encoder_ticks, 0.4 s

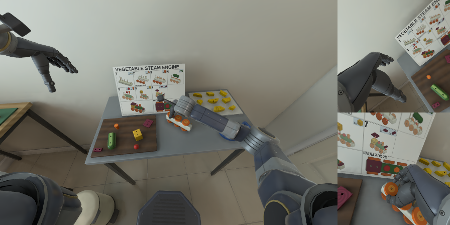R joints 21 61 -78 93 28 -78 84, 551 3 70, 7 30 -95, 98 -21 0, 23, tips 15 20 124, 15 71 125, 7 45 63, -10 43 56, -22 42 51. L joints 74 95 -43 91 84 -102 16, 451 387 358, 0 0 -100, -100 0 0, 96, tips 15 12 123, 21 -106 124, 4 -106 125, -13 -107 122, -28 -104 102. Torso joints 579. Base. Camera 112 4 578, 66 2 -75, 3 -100 0
2291,2747,1157,3108,2364,1159,3007,23,15,20,124,15,71,125,7,45,63,-10,43,56,-22,42,51,2885,3128,1559,3087,3007,891,2234,96,15,12,123,21,-106,124,4,-106,125,-13,-107,122,-28,-104,102,579,0,0,2048

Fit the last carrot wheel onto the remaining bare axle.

2295,2745,1161,3110,2367,1163,3005,29,15,15,124,15,75,125,7,45,63,-10,42,56,-21,42,51,2885,3128,1559,3086,3007,891,2233,96,15,12,123,21,-106,124,4,-106,125,-13,-107,122,-28,-104,102,579,0,0,2048
